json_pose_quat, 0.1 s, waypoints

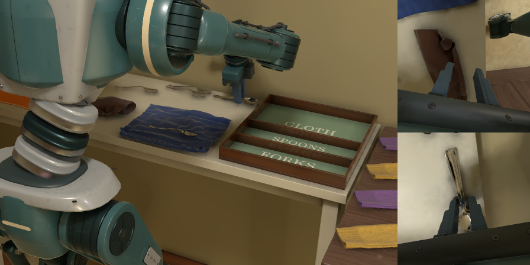R 603 -178 19, 25 -2 -97, 97 -4 25, 19. L 346 145 113, -1 0 -100, -92 40 1, 36. Base. Camera -886 -650 719, 82 33 -46, 38 -93 1
{"right": {"position": [0.603, -0.178, 0.019], "rotation": [0.096, 0.717, 0.685, 0.085], "gripper": 0.019}, "left": {"position": [0.346, 0.145, 0.113], "rotation": [0.004, 0.547, -0.837, -0.002], "gripper": 0.036}, "base": [0.000, 0.000, 0.000]}

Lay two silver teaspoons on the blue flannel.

{"right": {"position": [0.602, -0.178, 0.019], "rotation": [0.097, 0.722, 0.680, 0.084], "gripper": 0.016}}
